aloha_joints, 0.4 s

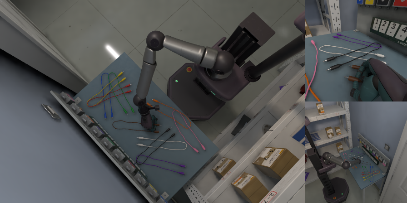R joints 61 88 54 91 -24 33 -46, 500 -7 0, -31 41 -86, 80 60 0, 1, tips 18 35 106, 19 57 107, 6 44 72, -10 40 65, -21 39 58. Torso joints 746. Base. Camera 570 37 1497, -10 -11 -99, -74 68 0
[1.062, 1.531, 0.948, 1.587, -0.426, 0.581, -0.809, 0.01, 0.018, 0.035, 0.106, 0.019, 0.057, 0.107, 0.006, 0.044, 0.072, -0.010, 0.040, 0.065, -0.021, 0.039, 0.058, 0.746, 0.000, 0.000, 0.000]

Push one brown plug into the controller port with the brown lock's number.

[1.145, 1.367, 0.934, 1.723, -0.331, 0.357, -0.606, 0.00, 0.019, 0.039, 0.104, 0.020, 0.052, 0.105, 0.006, 0.044, 0.068, -0.010, 0.040, 0.060, -0.021, 0.039, 0.055, 0.746, 0.000, 0.000, 0.000]
